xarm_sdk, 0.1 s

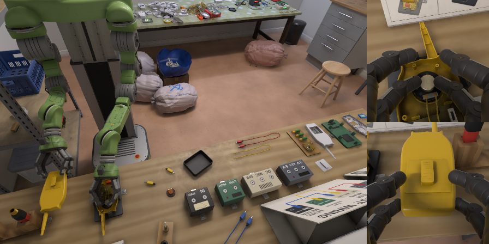R 586 -153 107, 85 -1 -52, -1 -100 0, 46, tips 18 -31 147, 18 31 146, -18 38 147, -18 -38 147. L 724 29 50, 83 -17 -53, -20 -98 -1, 24, tips 18 20 147, 18 -20 147, -18 -15 147, -18 15 147. Base. Camera 1085 229 846, -66 19 -73, 24 97 3
right.set_servo_cartesian([585.8, -152.6, 107.2, -179.9, -58.4, -0.7])
right.set_gripper_position(308)
right.move_thumb(18.4, -31.1, 146.8)
right.move_index(18.4, 30.6, 146.5)
right.move_middle(-18.4, 37.5, 147.1)
right.move_ring(-18.4, -37.9, 147.2)
left.set_servo_cartesian([723.6, 28.6, 49.9, -179.2, -58.0, -12.3])
left.set_gripper_position(162)
left.move_thumb(18.4, 20.0, 146.5)
left.move_index(18.4, -20.1, 146.5)
left.move_middle(-18.4, -14.8, 147.2)
left.move_ring(-18.4, 15.2, 147.3)
base.move(0.0, 0.0, 0.0)

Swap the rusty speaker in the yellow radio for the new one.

right.set_servo_cartesian([585.6, -152.7, 107.4, -179.9, -58.4, -0.7])
right.set_gripper_position(312)
right.move_thumb(18.4, -31.3, 146.8)
right.move_index(18.4, 31.3, 146.2)
right.move_middle(-18.4, -5.4, 132.1)
right.move_ring(-18.4, 5.5, 132.2)
left.set_servo_cartesian([725.3, 28.8, 47.1, -181.3, -53.6, -10.6])
left.set_gripper_position(160)
left.move_index(18.4, -19.8, 146.6)
left.move_middle(-18.4, 2.6, 139.7)
left.move_ring(-18.4, -1.6, 140.1)
base.move(0.0, 0.2, 0.0)
